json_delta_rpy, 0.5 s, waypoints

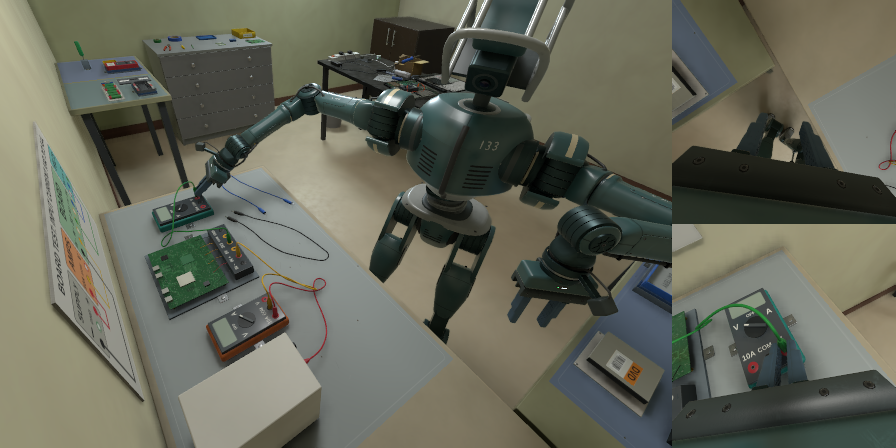R 371 -726 62, 56 -44 -70, -61 -79 1, 10. L 386 261 202, 10 4 -99, 42 -91 1, 46. Base. Camera 881 98 709, -66 -36 -66, -53 84 6

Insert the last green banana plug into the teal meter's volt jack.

{"right": {"position": {"x": 0.5, "y": 0.1, "z": -18.2}, "rotation": {"roll": 0.3, "pitch": 0.2, "yaw": 0.0}, "grip": 0.00}, "left": {"position": {"x": 0.4, "y": -0.7, "z": 0.0}}}
